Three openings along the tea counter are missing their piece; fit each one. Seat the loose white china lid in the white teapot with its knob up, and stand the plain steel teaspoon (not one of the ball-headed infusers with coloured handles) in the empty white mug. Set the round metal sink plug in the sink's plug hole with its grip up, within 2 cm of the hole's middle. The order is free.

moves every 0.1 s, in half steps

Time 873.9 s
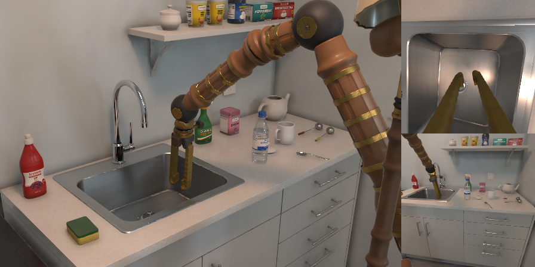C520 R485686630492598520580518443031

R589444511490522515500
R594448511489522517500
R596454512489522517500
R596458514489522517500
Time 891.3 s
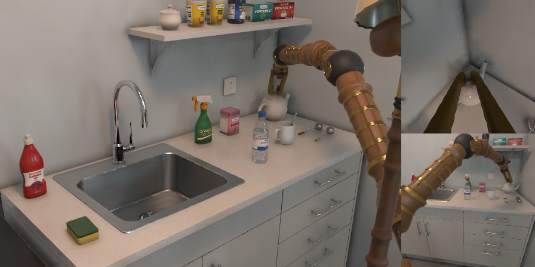C520 R595644813503570571600500496018

R500504500
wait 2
R500500500500500500511
R500498500
R500496500
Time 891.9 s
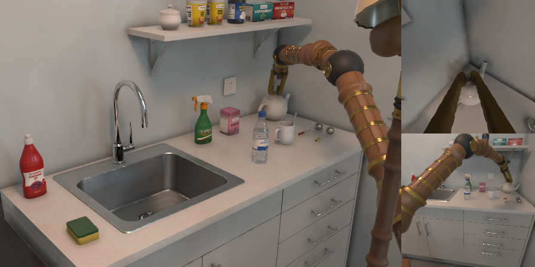C520 R595644813503570571600500496019

hold
hold
hold
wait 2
R500476491500500500511
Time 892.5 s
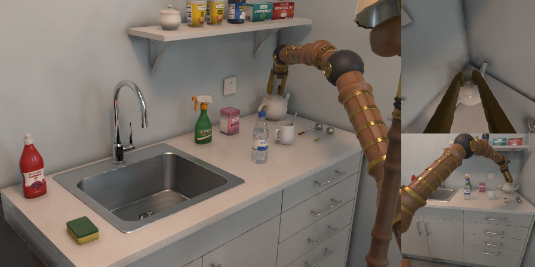C520 R595644813503570571600500496029

R499454477500500500540
R498454447500500500540
R500470423497500501540
R499474411497500501537
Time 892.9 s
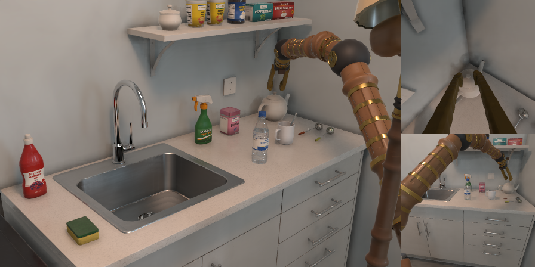C520 R595636803503570571600500496041

R496482412
R498486427
R499490445
R501496471
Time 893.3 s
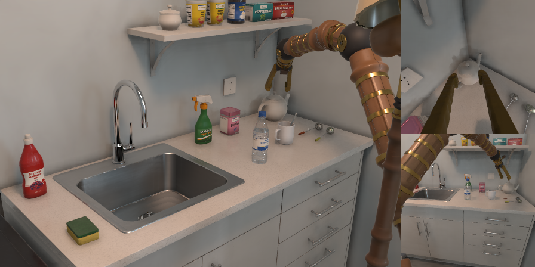C520 R594632787503570571600500496070

R500498491
hold
R500498500500500500500
hold
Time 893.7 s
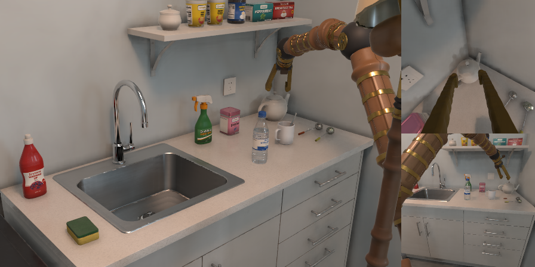C520 R594632786503571571600500496070

hold
hold
hold
hold
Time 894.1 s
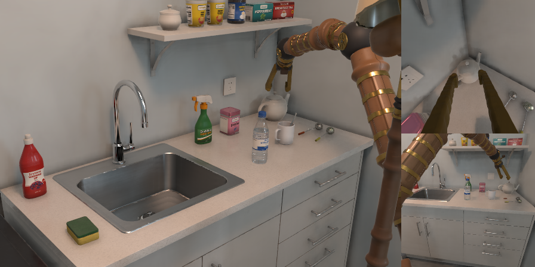C520 R594632786503571571600500496070

hold
hold
hold
hold
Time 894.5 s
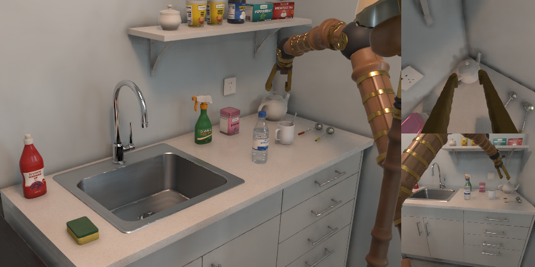C520 R594632786503571571600500496070

done
